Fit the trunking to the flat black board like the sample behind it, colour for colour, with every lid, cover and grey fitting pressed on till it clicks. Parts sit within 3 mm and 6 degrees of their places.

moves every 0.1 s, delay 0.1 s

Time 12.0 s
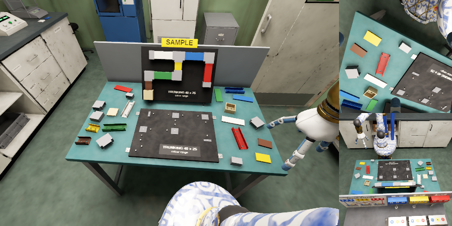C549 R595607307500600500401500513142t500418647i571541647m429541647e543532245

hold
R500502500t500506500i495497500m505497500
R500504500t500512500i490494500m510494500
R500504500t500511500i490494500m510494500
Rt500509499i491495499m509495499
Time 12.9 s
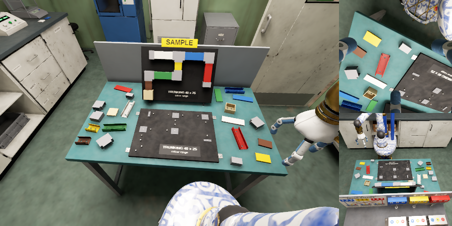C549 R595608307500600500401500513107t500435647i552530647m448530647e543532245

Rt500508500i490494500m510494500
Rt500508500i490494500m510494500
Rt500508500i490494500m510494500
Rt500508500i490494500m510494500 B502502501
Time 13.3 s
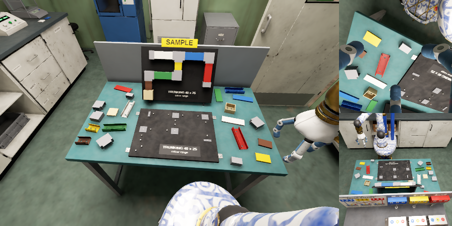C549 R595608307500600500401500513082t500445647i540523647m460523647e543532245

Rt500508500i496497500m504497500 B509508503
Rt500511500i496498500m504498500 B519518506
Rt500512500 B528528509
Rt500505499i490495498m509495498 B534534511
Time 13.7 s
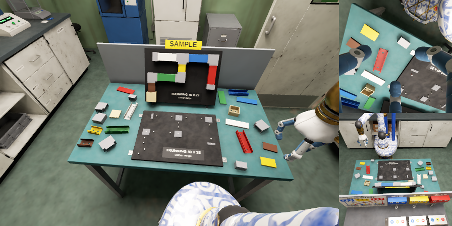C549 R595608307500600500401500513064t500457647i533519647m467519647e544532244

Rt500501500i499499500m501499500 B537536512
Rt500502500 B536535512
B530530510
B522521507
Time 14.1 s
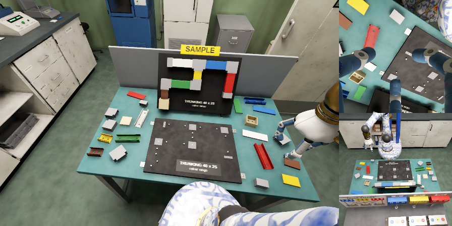C549 R595608307500600500401500513056t500462647i530517647m469517647e545532243

B511510504
hold
hold
hold
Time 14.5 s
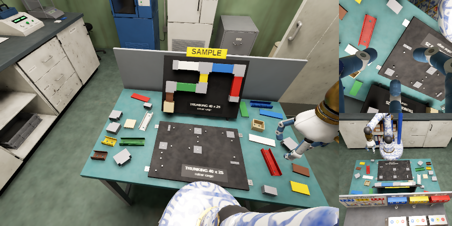C549 R595608307500600500401500513057t500463647i531518647m469518647e543532246

hold
hold
hold
R501501501500502500500
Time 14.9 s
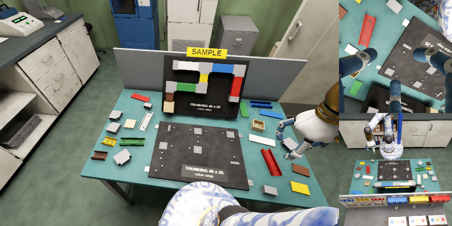C549 R595608307500600500401500513057t500463647i531518647m469518647e543532246

R504504504499507499500
R509509508497514498500
R514515512495522496500
R518521515495529495500
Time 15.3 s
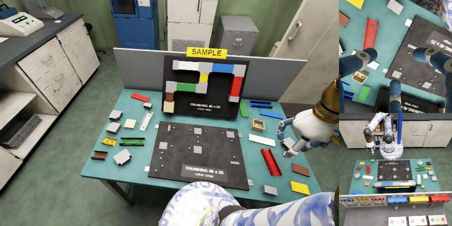C549 R598611309502600497404502529057t500463647i531518647m469518647e544532249

R520527516495534494500
R522534516495537494500
R524540516496539494500e525508541
R523544515497540494500e530512537
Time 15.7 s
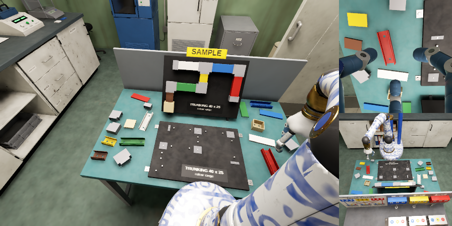C549 R607624316505599486432513572057t500463647i531518647m469518647e550533266

R520544512498538494500e531514532
R515542510498534495500e529515527
R513538507499529496500e526514521
R509530504500522497500e521512514
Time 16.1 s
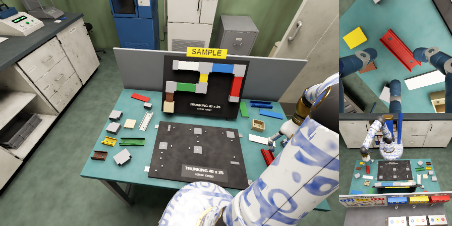C549 R615643320502598479481521596057t500463647i531518647m469518647e564539281

R505520502501515498500e514508508
R502509501501507499500e507503503
hold
R500500500
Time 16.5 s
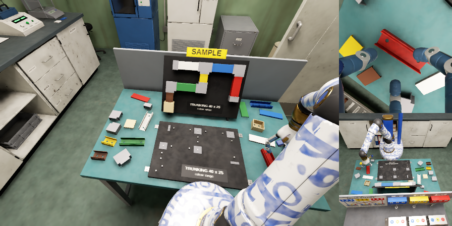C549 R616651321500598479500521598057t500463647i531518647m469518647e570543286

R500500500500500500500
hold
R502500499500501500500t500499500i501501500m499501500
R505501495
R506510494500501500500
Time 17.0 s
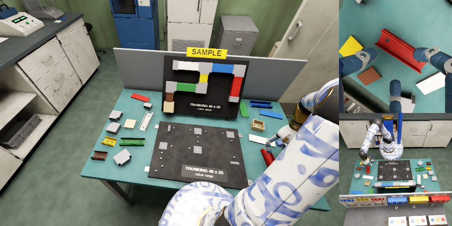C549 R617651321500598479501521598058t500463647i532518647m468518647e571543286

R504528497
R502538500
R501537500
R500528499
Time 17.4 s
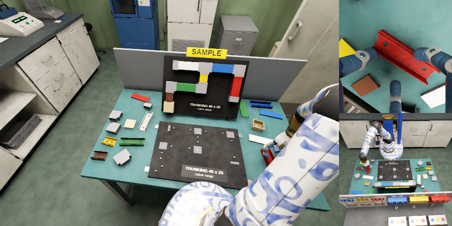C549 R619663320499598479501521598059t500462647i532519647m468519647e575546289

R500516500
R500507500
hold
hold
